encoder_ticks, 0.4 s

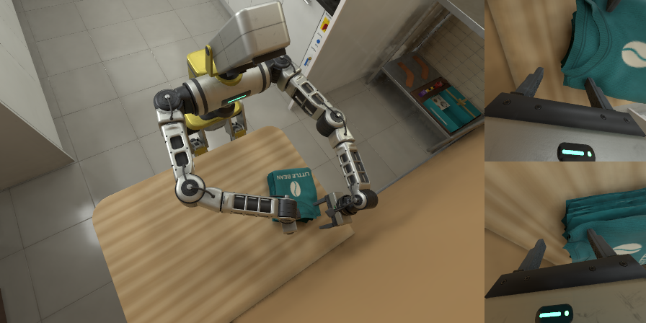R joints 87 15 -87 70 -90 74 -15, 553 -3 886, 13 28 -95, -93 37 -2, 80. L joints 88 12 -88 33 -74 89 -91, 601 123 887, -10 -29 -95, -93 37 -1, 80. Torso joints 344. Base. Camera 552 -329 1768, -30 30 -91, 50 86 12
3034,2224,1059,2842,1021,2884,1880,80,3053,2185,1042,2419,1206,3060,1009,80,344,0,0,2048

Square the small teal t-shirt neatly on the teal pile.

3036,2223,1056,2839,1015,2883,1878,80,3052,2188,1046,2420,1207,3048,1004,80,344,0,0,2048
